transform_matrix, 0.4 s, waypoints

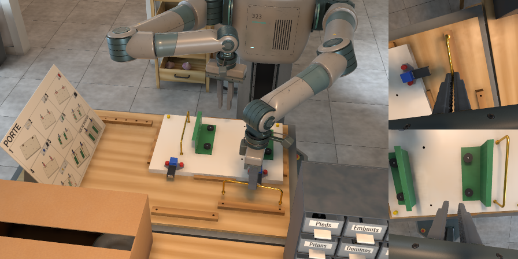R 418 -146 945, 0 0 -100, -21 -98 0, 21. L 755 -32 914, 0 1 -100, 99 -11 0, 5. Base. Camera 1725 -68 1935, -76 -11 -65, -14 99 -1
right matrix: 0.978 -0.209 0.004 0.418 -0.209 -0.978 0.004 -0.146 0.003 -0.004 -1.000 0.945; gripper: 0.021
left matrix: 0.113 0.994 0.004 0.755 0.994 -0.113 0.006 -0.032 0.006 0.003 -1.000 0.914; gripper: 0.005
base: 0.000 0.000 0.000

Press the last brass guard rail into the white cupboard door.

right matrix: 0.978 -0.209 0.004 0.422 -0.209 -0.978 0.002 -0.264 0.003 -0.002 -1.000 0.984
left matrix: 0.632 0.775 0.002 0.645 0.775 -0.632 0.001 -0.047 0.002 0.001 -1.000 0.951; gripper: 0.000
